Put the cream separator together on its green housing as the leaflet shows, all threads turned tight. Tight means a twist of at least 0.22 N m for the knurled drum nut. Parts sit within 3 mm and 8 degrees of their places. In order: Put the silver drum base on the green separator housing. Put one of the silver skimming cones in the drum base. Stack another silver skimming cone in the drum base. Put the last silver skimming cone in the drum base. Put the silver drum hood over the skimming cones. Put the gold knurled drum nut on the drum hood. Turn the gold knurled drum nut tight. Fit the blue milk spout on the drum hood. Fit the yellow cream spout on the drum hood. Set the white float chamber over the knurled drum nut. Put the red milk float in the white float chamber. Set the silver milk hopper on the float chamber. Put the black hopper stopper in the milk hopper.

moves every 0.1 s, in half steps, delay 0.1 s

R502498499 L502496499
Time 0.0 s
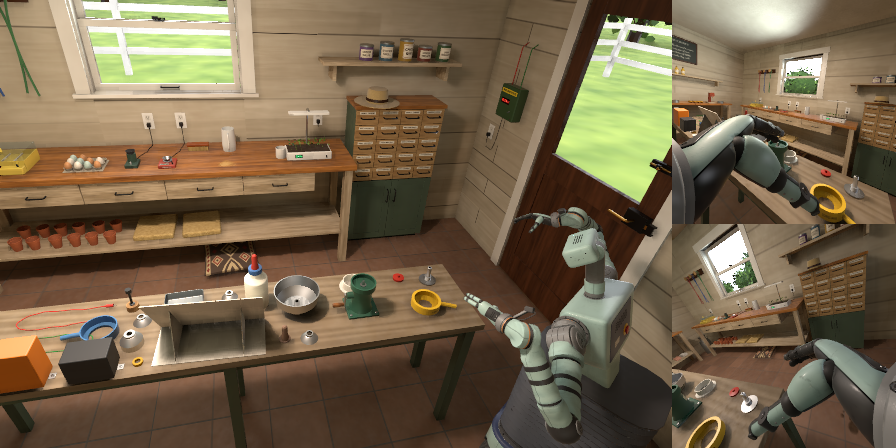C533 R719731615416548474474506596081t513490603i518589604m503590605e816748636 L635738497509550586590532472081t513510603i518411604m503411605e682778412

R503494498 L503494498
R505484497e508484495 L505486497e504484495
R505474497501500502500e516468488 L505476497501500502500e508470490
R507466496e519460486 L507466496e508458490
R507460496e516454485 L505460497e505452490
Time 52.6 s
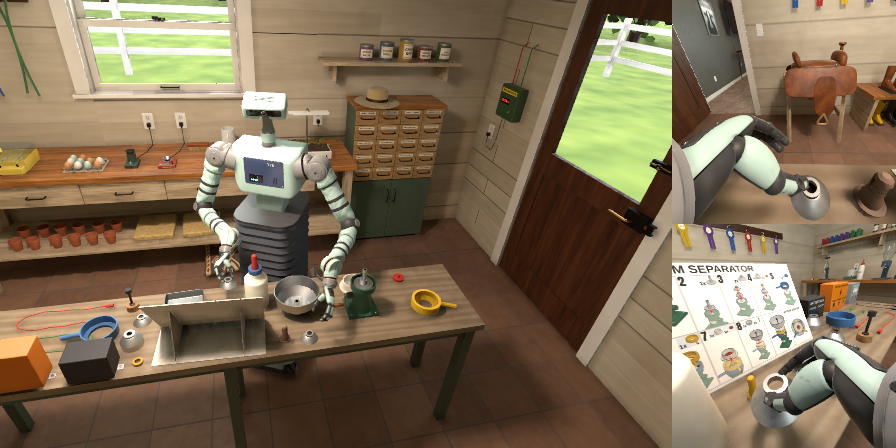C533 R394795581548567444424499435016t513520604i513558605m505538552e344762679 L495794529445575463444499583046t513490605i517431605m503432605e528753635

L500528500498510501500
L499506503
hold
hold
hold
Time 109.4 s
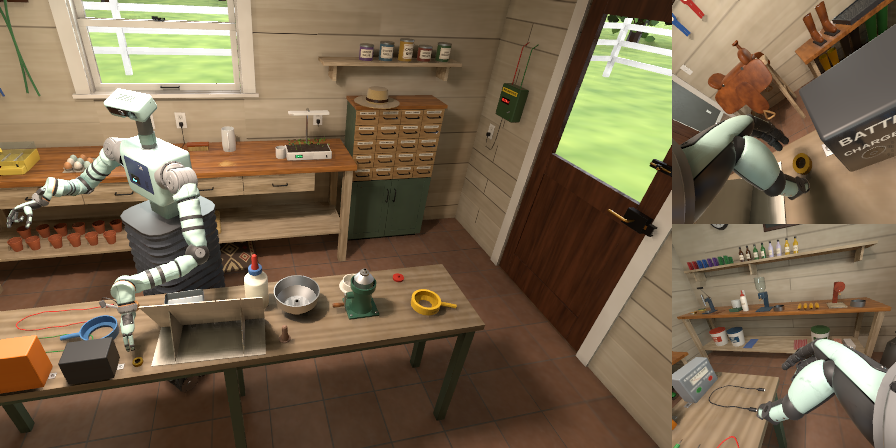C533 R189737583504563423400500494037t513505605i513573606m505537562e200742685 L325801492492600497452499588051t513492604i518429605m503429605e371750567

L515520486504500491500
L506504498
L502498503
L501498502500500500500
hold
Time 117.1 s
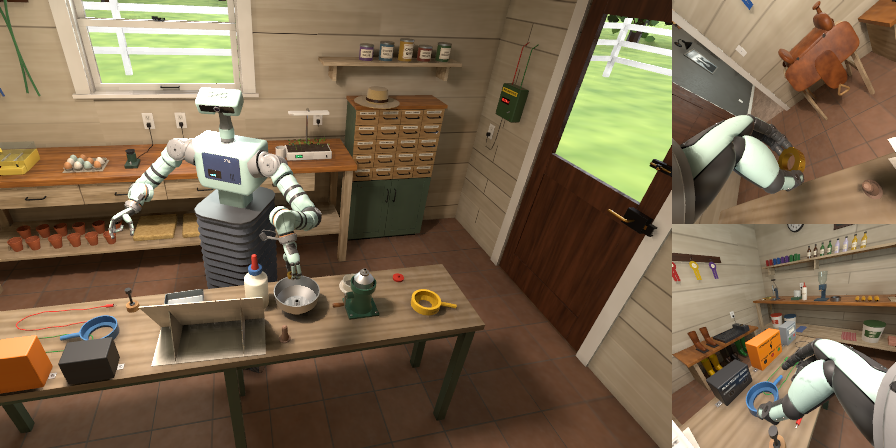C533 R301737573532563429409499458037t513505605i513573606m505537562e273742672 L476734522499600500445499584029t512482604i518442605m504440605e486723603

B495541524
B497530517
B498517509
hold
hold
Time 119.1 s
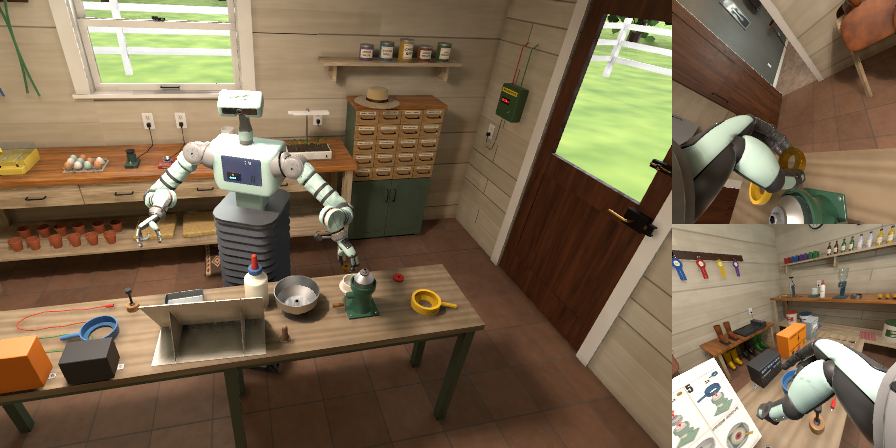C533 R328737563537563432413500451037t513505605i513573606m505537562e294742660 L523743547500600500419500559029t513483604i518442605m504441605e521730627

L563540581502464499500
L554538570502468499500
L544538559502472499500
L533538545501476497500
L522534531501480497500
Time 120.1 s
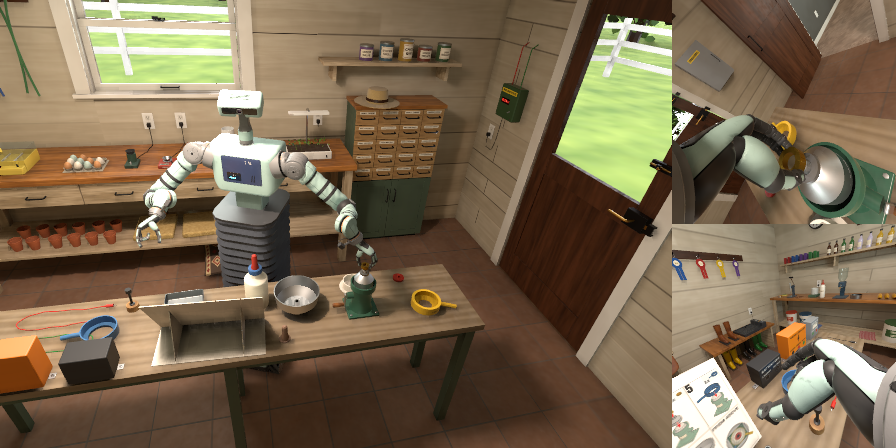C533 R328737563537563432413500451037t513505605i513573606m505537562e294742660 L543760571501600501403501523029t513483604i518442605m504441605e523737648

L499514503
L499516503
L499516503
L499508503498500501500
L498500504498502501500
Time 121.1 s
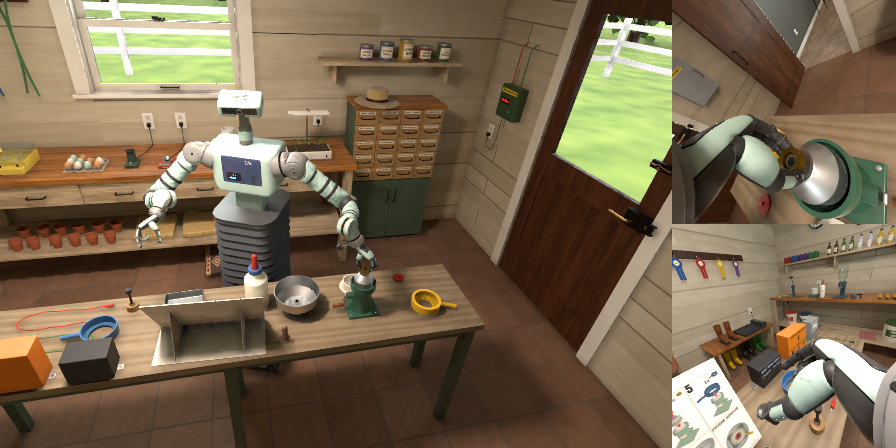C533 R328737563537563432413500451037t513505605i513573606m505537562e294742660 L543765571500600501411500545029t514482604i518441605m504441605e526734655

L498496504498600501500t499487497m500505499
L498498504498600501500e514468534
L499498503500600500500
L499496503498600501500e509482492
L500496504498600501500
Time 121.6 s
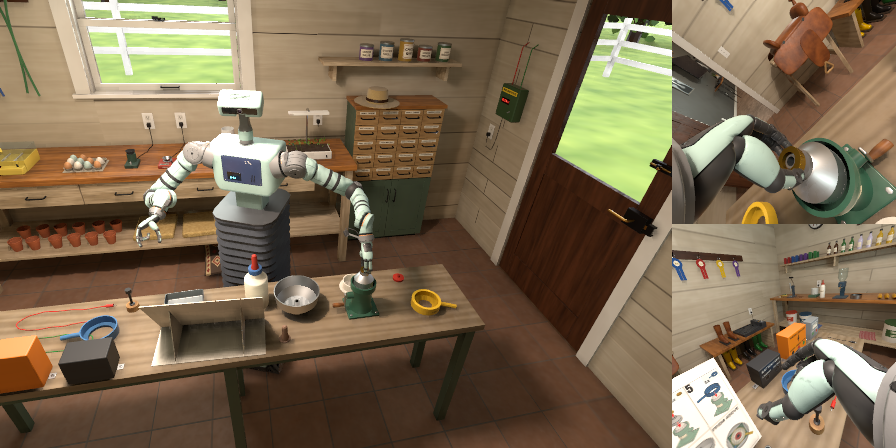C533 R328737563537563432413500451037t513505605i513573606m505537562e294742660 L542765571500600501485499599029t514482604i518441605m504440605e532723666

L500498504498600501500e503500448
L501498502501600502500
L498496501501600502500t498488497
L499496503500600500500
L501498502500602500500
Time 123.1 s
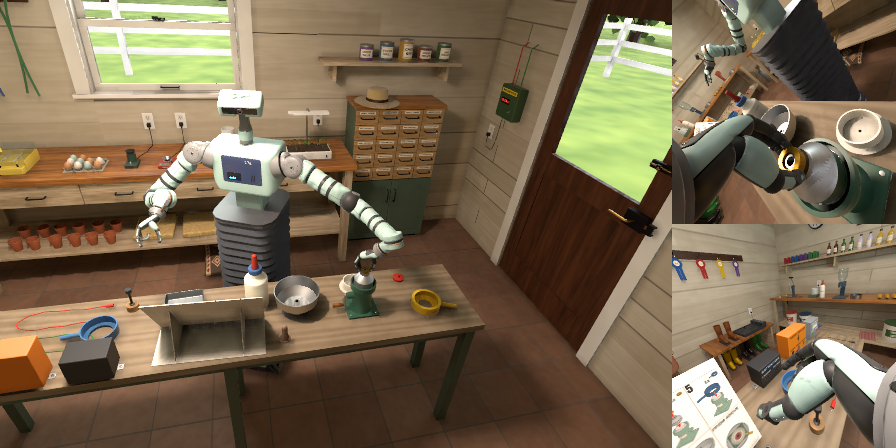C533 R328737563537563432413500451037t513505605i513573606m505537562e294742660 L543765571500600500597500475029t513482604i518441605m504440605e526714622

L498498501500454500500i500499500m500499500
L499498503500420500500t500502500i500498500m500498500e524524579
L500498504500404500500t500502500i500498500m500498500
L499496506498400501500i500498500m500498500
L498494504497400499500
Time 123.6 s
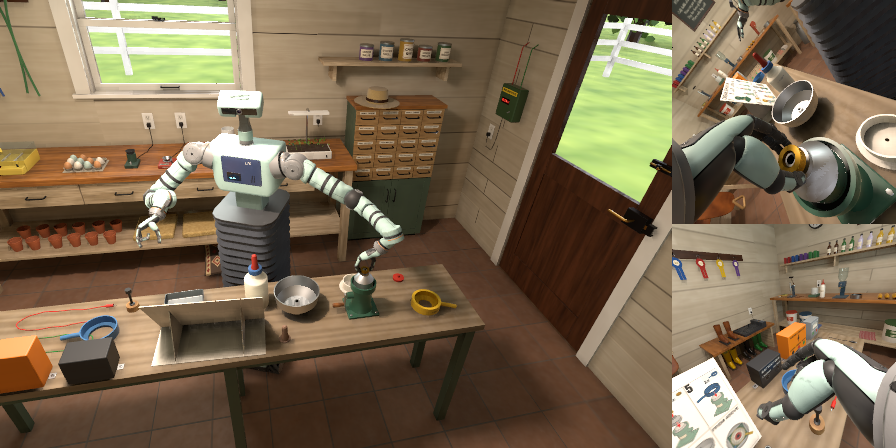C533 R328737563537563432413500451037t513505605i513573606m505537562e294742660 L543766571501600501596499528034t513485604i518438605m504438606e531718637

L498496501497400499500t501500500
L498496501498400501500t500499500m500498500e499514585
L498496501498400501500t500500501i499499500
L498496501497400499500t499500500e500496559
L497496502497400499500
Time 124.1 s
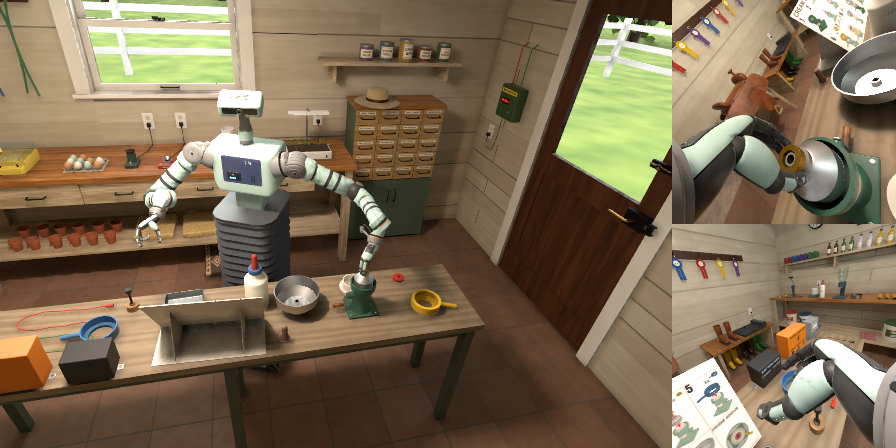C533 R328737563537563432413500451037t513505605i513573606m505537562e294742660 L543765571501600502533498594037t513485604i518436605m504435606e533720661

L497496502497400499500e496506519
L497496499497400499500
L499496498497400499500
L499496498499400498500
L500496500500398500500
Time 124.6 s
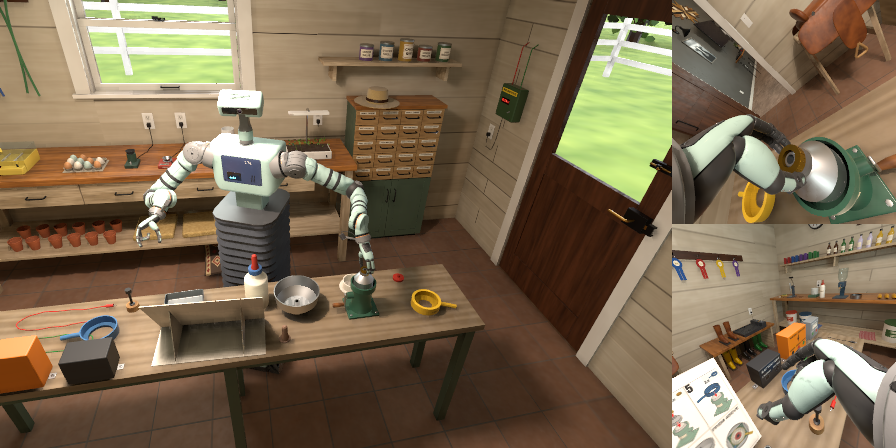C533 R328737563537563432413500452037t513505605i513573606m505537562e294742660 L543766571499600501442499582037t512485604i518436605m504435606e532723664

L501496502502400499500
L498496501501400497500
L498494501501404497500
L500494500502430496500
L499494498503458498500
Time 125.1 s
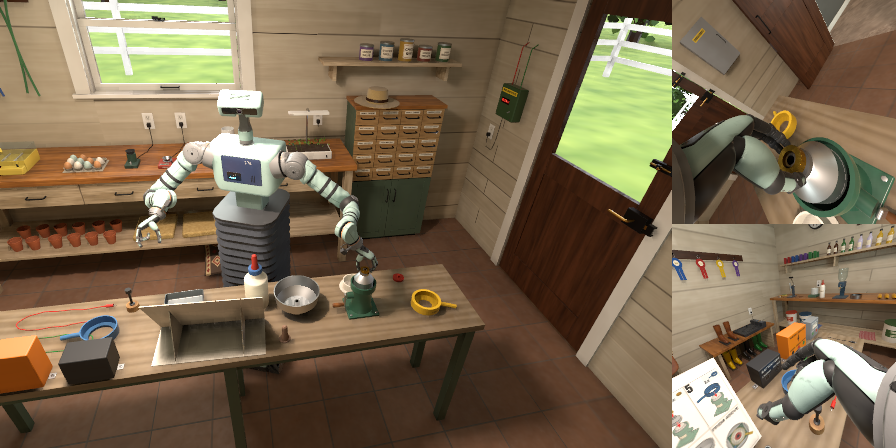C533 R328737563537563432413500452037t513505605i513573606m505537562e294742660 L543766571498600499400498501037t512485604i518436605m504435606e525734646

L499496503502468499500
L499496506500470500500e465530467
L501490494496472498500e423558449
L501494497498472497500e375576425
L494502506504474500500e389552433
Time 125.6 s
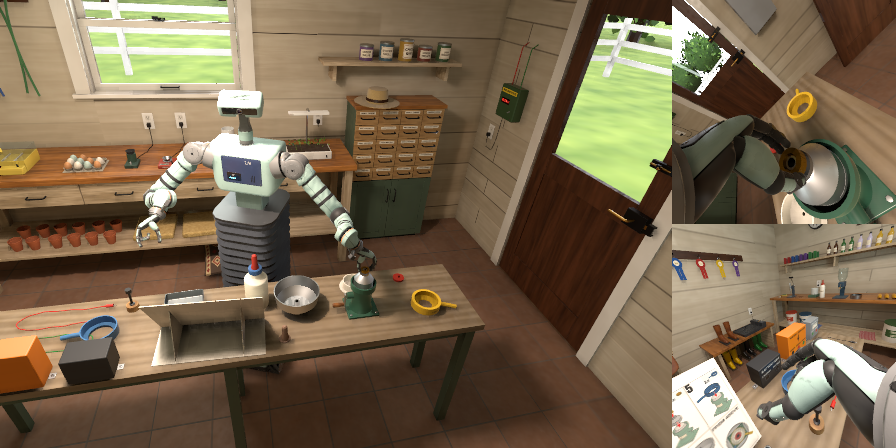C533 R328737563537563432413499452037t513505605i513573606m505537562e294742660 L544764570499600498405498468038t512486604i518436605m504435606e512744634

L493504507e446518468
L498500504503496498500e486504492
hold
hold
L499496503499500498500
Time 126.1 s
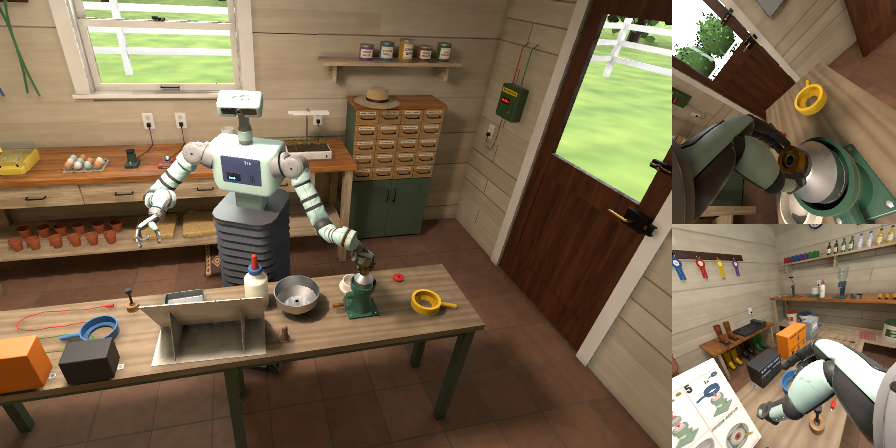C533 R328737563537563432413500451037t513505605i513573606m505537562e294742660 L543765571499600500410499456038t512486604i518436605m504435606e497750625

Lt500499500i500501500m500502499
Lt500495500i500505500m500506499
L498496501499502498500m500505500
L499494503499510498500t500496500i500505500m500504500e503502508
L499496503500520500500t501496500m500501500
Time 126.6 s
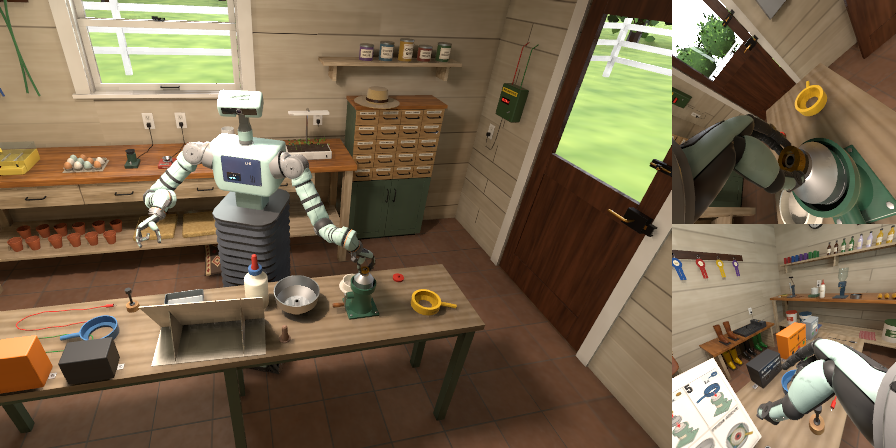C533 R328737563537563432413500451037t513505605i513573606m505537562e294742660 L543765571500600500410500457032t512483604i518439605m504439605e498750625

L501496502500546500500t501488498i500508498m500503499e543498553
L501496502500578500500t501480495i500513497m500506498
L499496503498598501500t501479494i500513496
L499496506498602501500t501478493i499514496m500508497
L499496506499602503500
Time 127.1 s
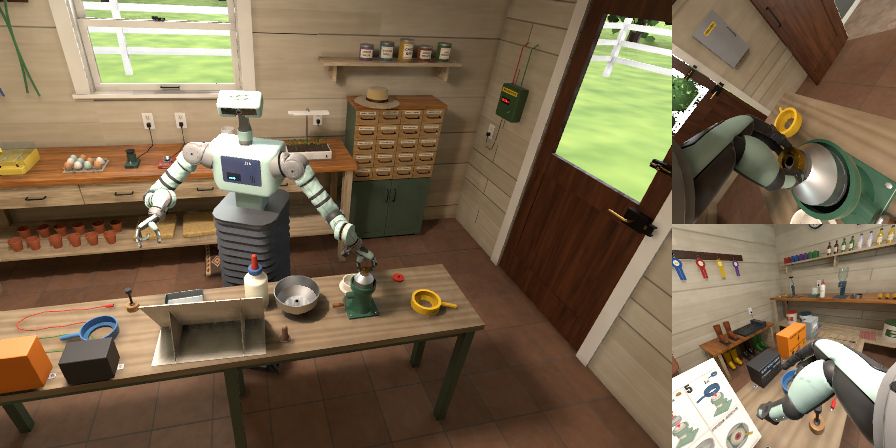C533 R328737563537563432413500451037t513505605i513573606m505537562e294742660 L543765570501600500401501511028t513481604i518441605m503440605e514746644

L499496503499602503500m501508498
L499496503498602501500t499479494
L498496504498602501500
L500496504498602501500t499480495i500513497m500507498e519464530
L502496503498602501500t499481495i500512497
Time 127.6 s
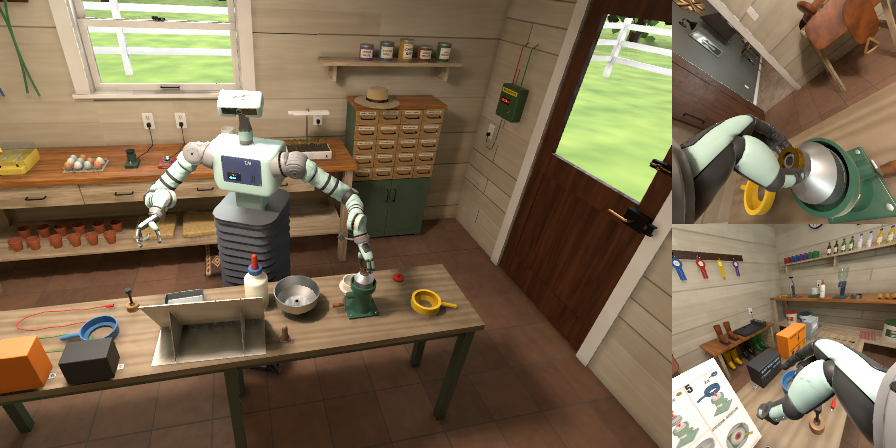C533 R328737563537563432413500451037t513505605i513573606m505537562e294742660 L542766571500600501453499588028t514481604i517441605m504440605e528730665

L502496503498600501500t499482495i500511497m500506498e511482484
L502496503499600503500t499483495
L503496501499600503500t499484496i499510497
L503496501498600501500i499511497e504488424
L501496502498602501500t499482495i499512497m501507498
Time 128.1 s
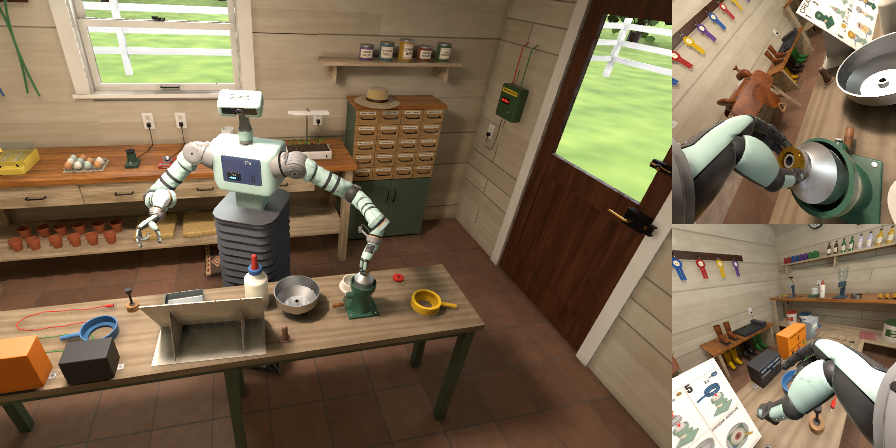C533 R328737563537563432413500451037t513505605i513573606m505537562e294742660 L543766571500600501554500584028t513481604i518441605m503440605e531724654

L500496500500602500500t499481495
L500496500502602499500i500513497
L500496500502600499500t499480495
L502494499500570500500
L500494500500530500500
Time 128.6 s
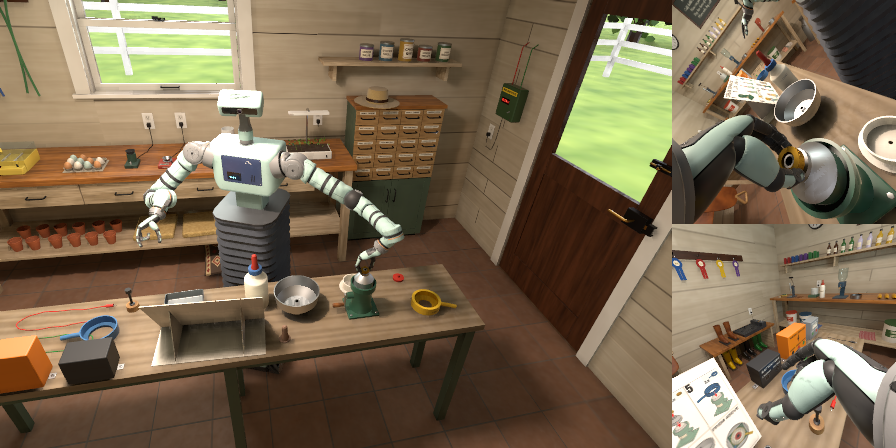C533 R328737563537563432413500452037t513505605i513573606m505537562e294742660 L543766572500600500599500513028t513481604i518441605m504440605e529718633

Lt498482495i499512497
hold
Lt499484496i499510498m500506499
L498496501500498500500t500493499i500504499m500503499
L497496499500492500500t501500500i501500500m500500499
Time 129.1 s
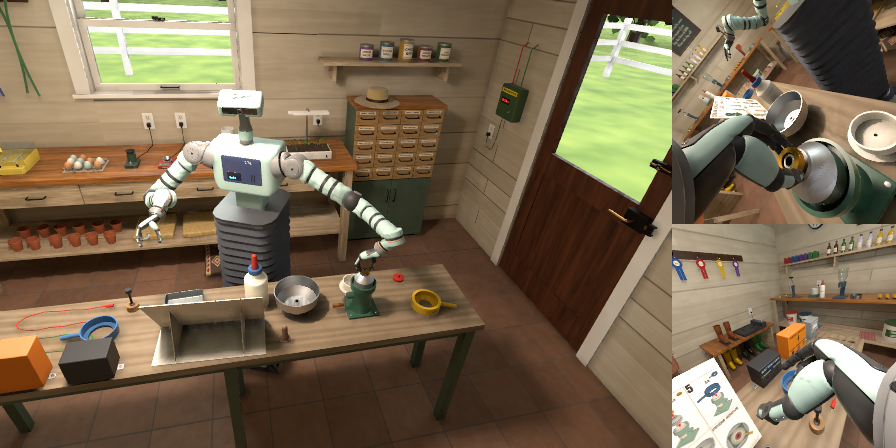C533 R328737563537563432413500451037t513505605i513573606m505537562e294742660 L543766571500600500600500500028t512481604i518441605m504440605e528717629

L497496499502462499500t501501500i500499500m500499500
L498498501502424499500t500501500i500498500m500498500e516526578
L500498504499404498500t500502500i499498500m500498500
L499496506497398499500t500503500i500497500m500497500
L498494504497396499500t501503500m500498500
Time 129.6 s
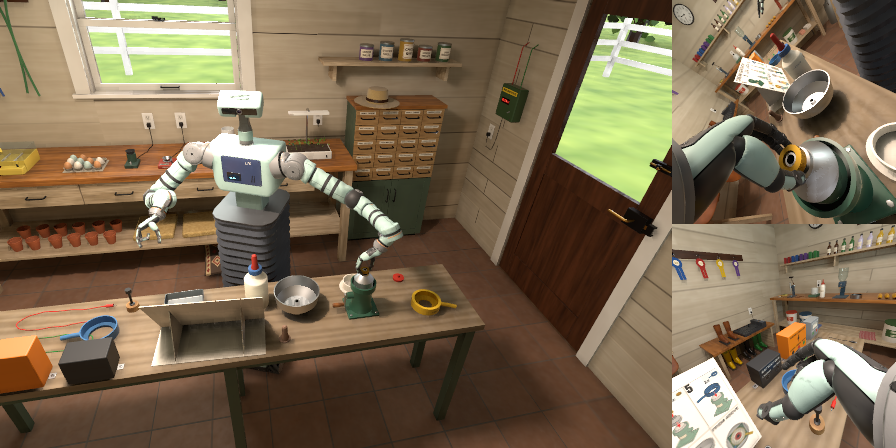C533 R328737563537563432413500451037t513505605i513573606m505537562e294742660 L543766571500600502588499548034t512484605i518438606m504437605e531721643

L499496503498396501500t501502500e496518588
L498496501498396501500t500501500i500499500
L498496501497396499500e497504559
L498498501497396499500t500499500i499500500
L497496499497398499500e491516513
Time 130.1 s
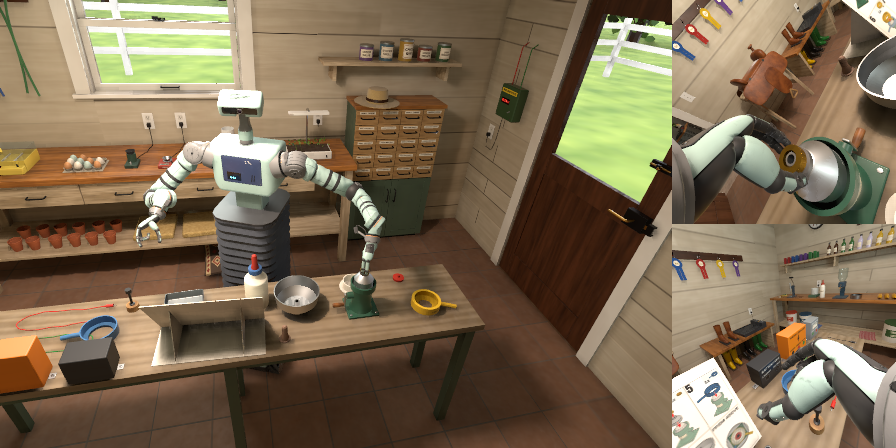C533 R328737563537563432413500451037t513505605i513573606m505537562e294742660 L543766571500600502508498600039t513487605i518436606m504436605e532724664

L497496499499398498500
L498496501499396498500
L500496500499396498500e479540447
L500496500499396498500
L500496500501394497500
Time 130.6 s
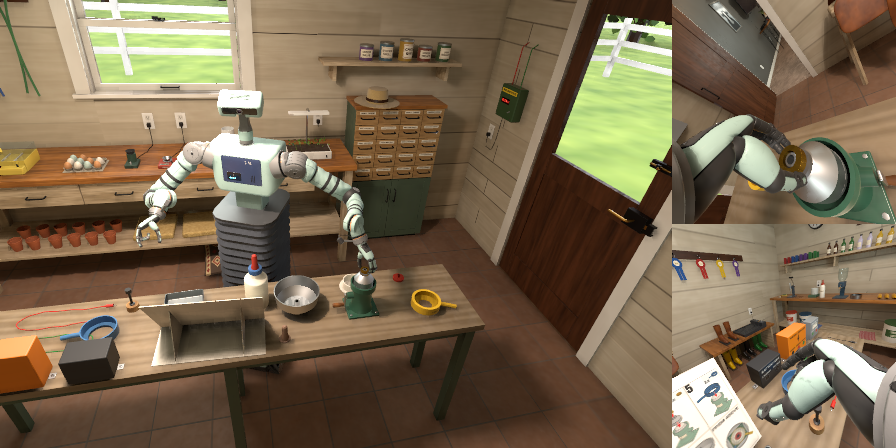C533 R328737563537563432413500452037t513505605i513573606m505537562e294742660 L543766571499600500421499562038t513486605i518436606m504436605e528730660

L500496500502394499500
L502494499502396499500e403574384
L502494499501398497500e357578363
L494498502503430498500
L489502502506472498500
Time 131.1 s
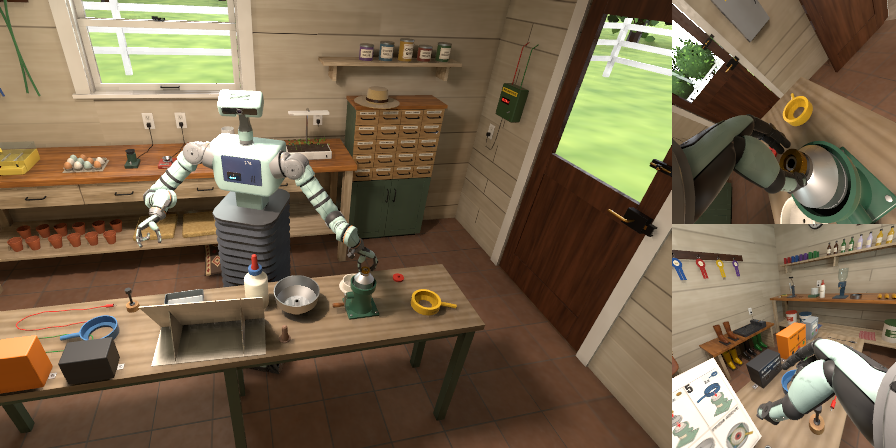C533 R328737563537563432413500452037t513505605i513573606m505537562e294742660 L544765571499600497405498467038t513486605i518436606m504435605e505749631

L496498505
hold
hold
hold
hold
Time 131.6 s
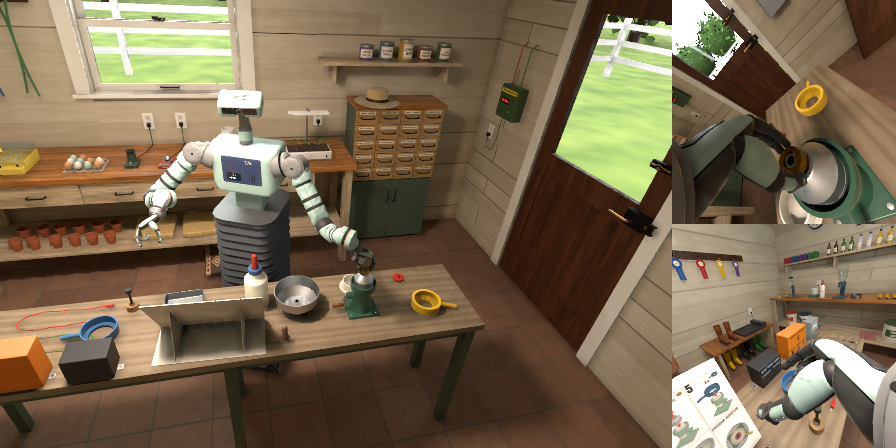C533 R328737564537563432413500452037t513505605i513573606m505537562e294742660 L543765571500600499410499456038t513486605i518436606m504435605e498750626

L499496498
L500496500
hold
hold
L500498504t500496500i500505500m500504500
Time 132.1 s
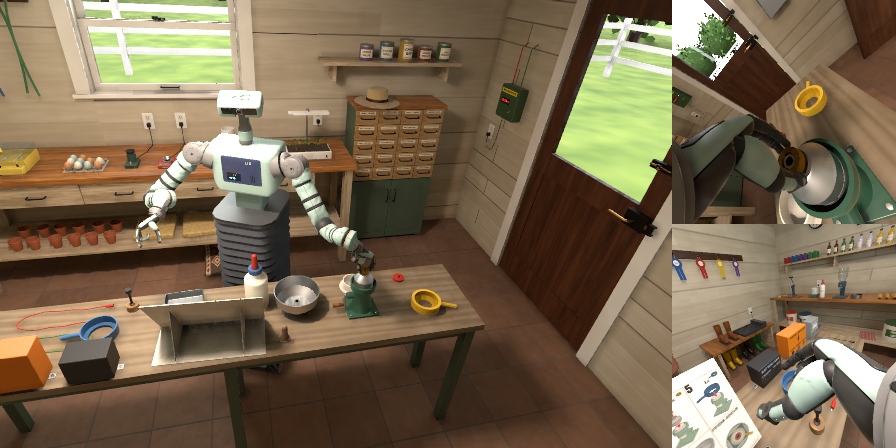C533 R328737563537563432413500451037t513505605i513573606m505537562e294742660 L543765571500600500410500456038t513486605i518436606m504435605e498750625

L499498506500502500500t500495500i500506500m500505500e493504500
L498496504502512499500t500498500m500505500e499504510
L499498503502528499500t500497500m499500500e518502529
L502496503500558500500t500490498i500506498m500501499
L502496503498586501500t500482495i500511497m500504498
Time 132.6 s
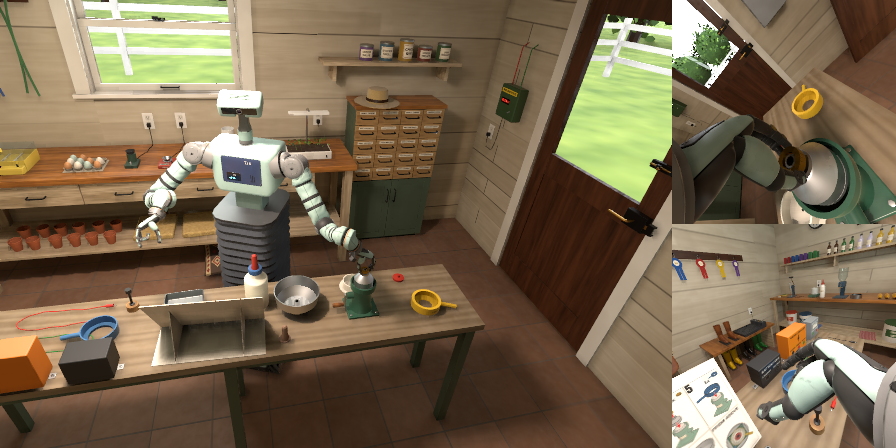C533 R328737563537563432413500451037t513505605i513573606m505537562e294742660 L543766571500600500406501466032t514484605i518440606m504440605e500751629

L499498506498598501500t500477493i500514496m500506498
L499496506499602503500
L499496506499602503500t500479494
L498498504498602501500
L499496503498602501500
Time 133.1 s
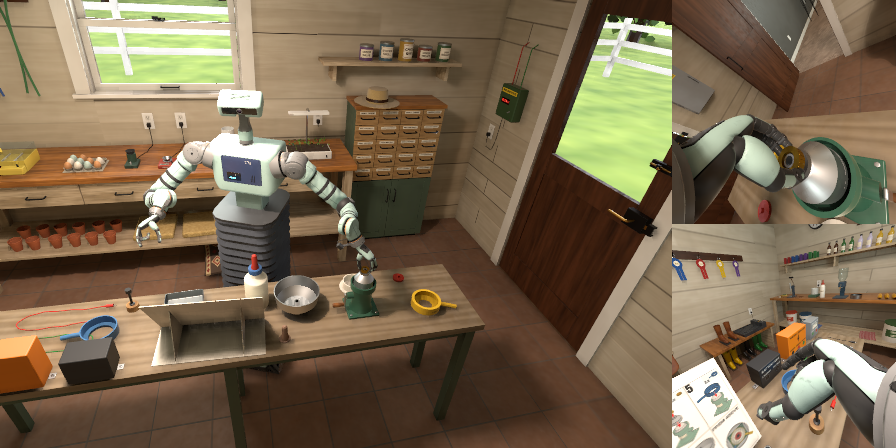C533 R328737564537563432413500451037t513505605i513573606m505537562e294742660 L543766571500600501415500552028t514481604i519441605m503440604e524737657

L499496503499602503500e522462546
L500498504499602503500
L502498503498600501500t499481495
L502496503498600501500e511484479
L502496503499600503500
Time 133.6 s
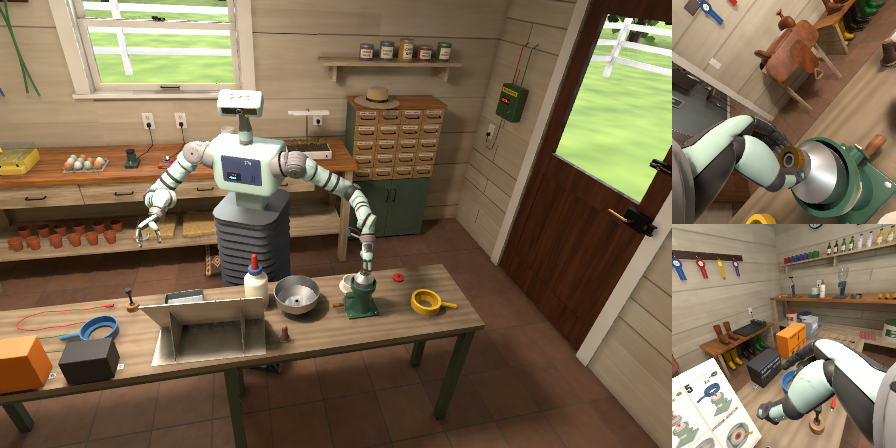C533 R328737563537563432413500451037t513505605i513573606m505537562e294742660 L543766571500600501495499600028t514481604i519441605m503440604e530726666

L502496503499602503500
L501496502500602500500
L501496502500602500500
L501496502500602500500
L501496502500600500500
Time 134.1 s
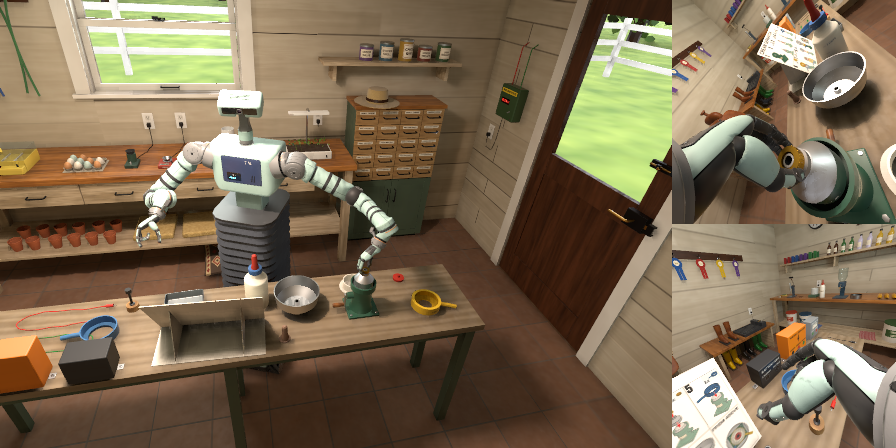C533 R328737563537563432413500451037t513505605i513573606m505537562e294742660 L543766572500600500580500560028t514481604i519441605m503440604e532722648

L501496502502594499500
L501496502502558499500
L501494502502520499500
hold
hold
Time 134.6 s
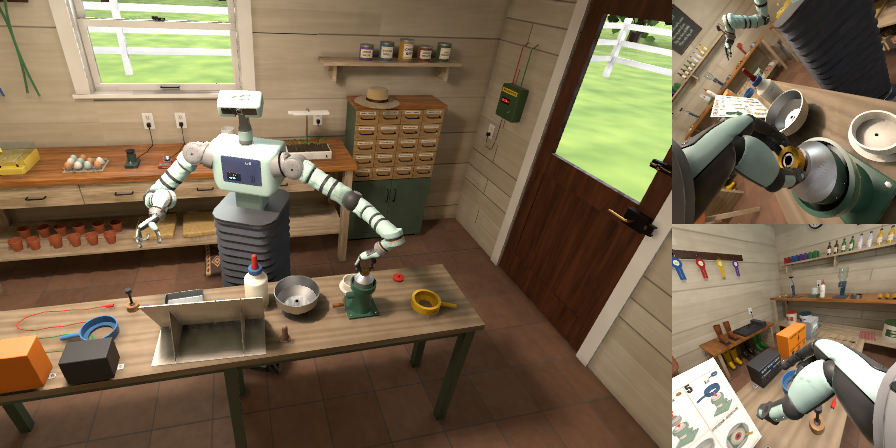C533 R328737563537563432413500451037t513505605i513573606m505537562e294742660 L543766571500600500600500501028t514481604i519441605m503440604e529717629

L498496501500496500500t499486497i499510498m501504499
L497496499499486498500t500495499i499503499m500502499
L497496499499452498500t500501500i500499500m500499500e510518550
L498496501500416500500i500499500
L500496504500402500500t501501500i500498500m500498500
